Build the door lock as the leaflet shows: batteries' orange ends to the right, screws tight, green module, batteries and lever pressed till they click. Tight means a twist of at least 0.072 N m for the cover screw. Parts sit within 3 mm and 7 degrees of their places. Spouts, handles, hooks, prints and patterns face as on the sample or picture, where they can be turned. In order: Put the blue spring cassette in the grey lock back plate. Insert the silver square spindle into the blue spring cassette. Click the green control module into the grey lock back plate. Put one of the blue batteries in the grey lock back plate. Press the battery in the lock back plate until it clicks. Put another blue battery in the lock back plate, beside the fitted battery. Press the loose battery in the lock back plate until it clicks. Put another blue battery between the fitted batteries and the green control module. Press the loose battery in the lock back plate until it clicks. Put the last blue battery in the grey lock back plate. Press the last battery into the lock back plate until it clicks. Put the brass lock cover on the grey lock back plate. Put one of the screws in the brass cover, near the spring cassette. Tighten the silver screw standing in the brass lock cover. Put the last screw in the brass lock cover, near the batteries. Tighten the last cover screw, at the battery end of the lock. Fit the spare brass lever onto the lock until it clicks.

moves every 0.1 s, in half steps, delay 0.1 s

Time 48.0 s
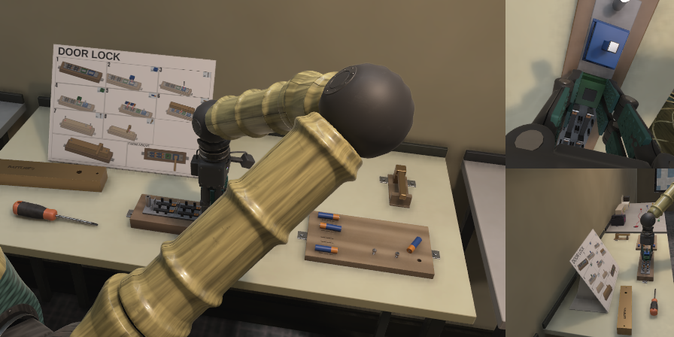C538 R487712485500600501486501401031e538590398

R500516500
R500510500e505506502
R500504500
R500500500500500500512
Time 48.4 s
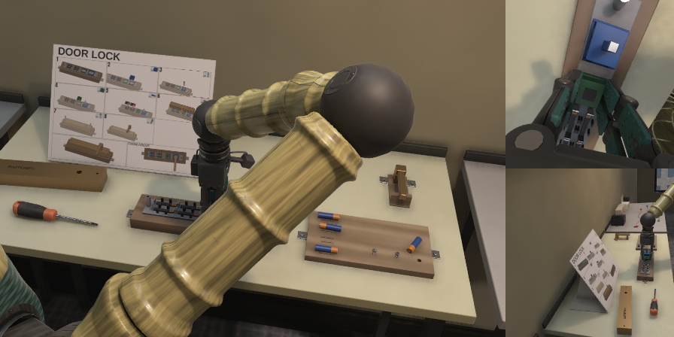C538 R487712485500600501486501401031e539590398

hold
hold
hold
hold
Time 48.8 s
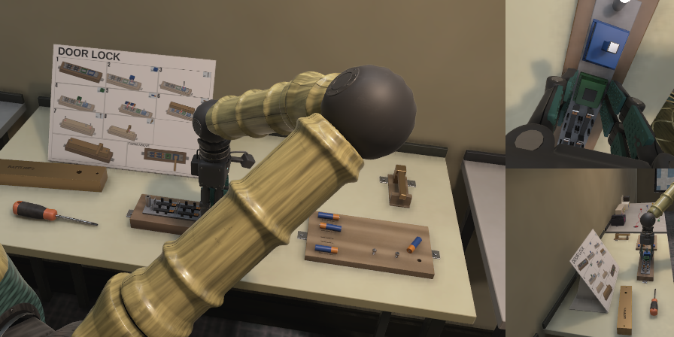C538 R487712485500600501486501401043e539590398

hold
R497484499
R502464499
R509444496e507490465
R521434492e515494453
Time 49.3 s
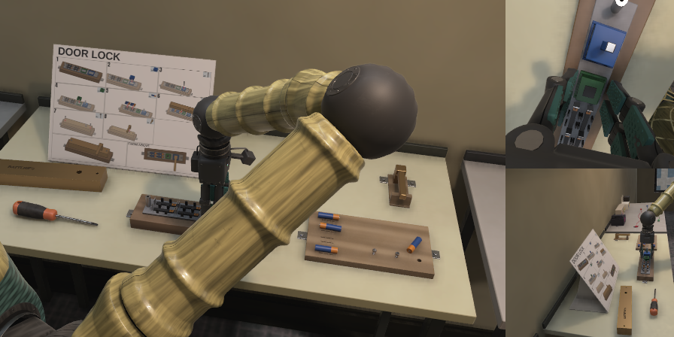C538 R487708485500600501486501401043e538589395

R542442486e522500445
R562458481498500501482e530510439
R581476474e539522434
R592494470e543532432
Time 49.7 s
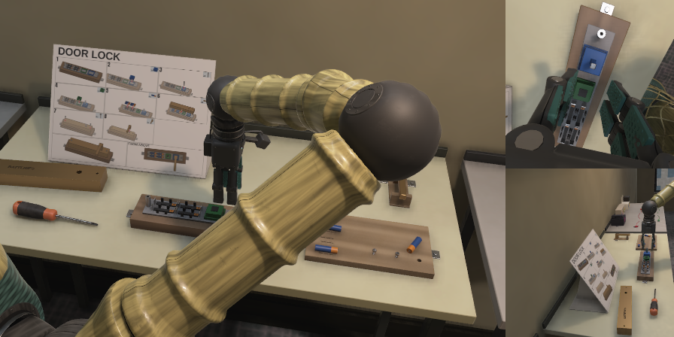C538 R496696482500600501486501401042e543589383

R598510468e543538437
R600520467e542542440
R600524469e541546442
R600528469e537548444
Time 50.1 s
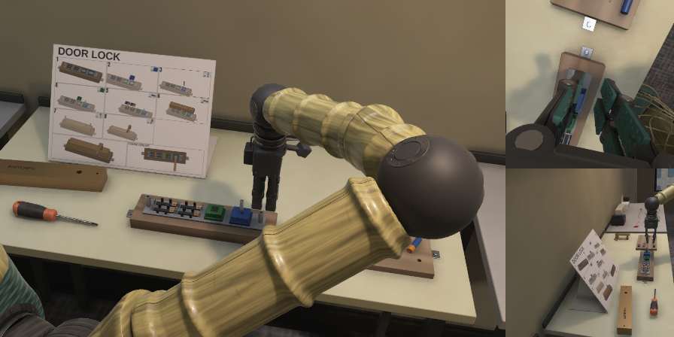C538 R517697476499600500486500401025e553598368

R598530468e532548447
R594530469e529546450
R581532474e524540462
R562532481e517532476
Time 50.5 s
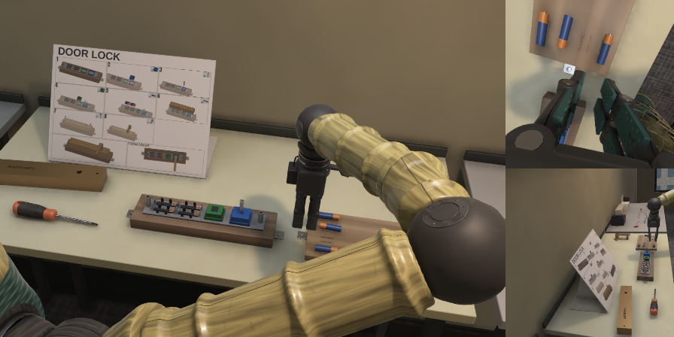C538 R538703469499600500486500401025e561609356

R540530487e512524488
R522526491e507516496
R509520496
R503514501
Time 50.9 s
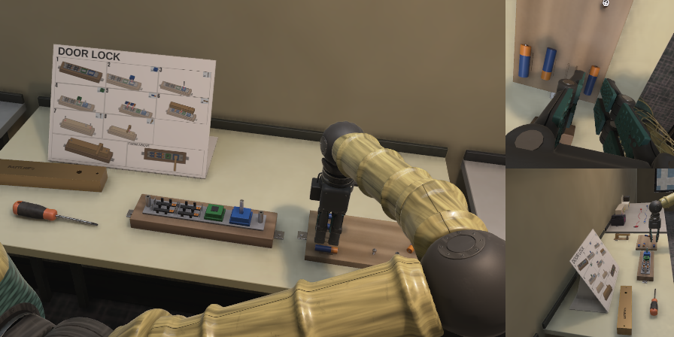C538 R549710465499600500486500401025e564615352

R500508500
hold
hold
hold
